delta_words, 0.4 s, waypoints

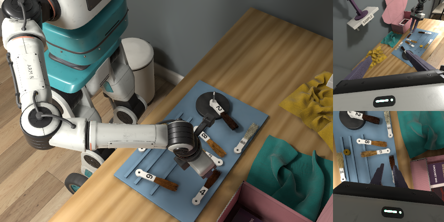R 100 958 539, 28 93 22, 60 1 -80, 34. L 208 654 1031, 32 60 -74, -95 21 -24, 128. Camera 1041, 0 79 61, 100 0 0

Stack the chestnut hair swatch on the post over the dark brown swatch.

R left 16 down 26 near 66 ccw 17 L right 0 tipaway 0
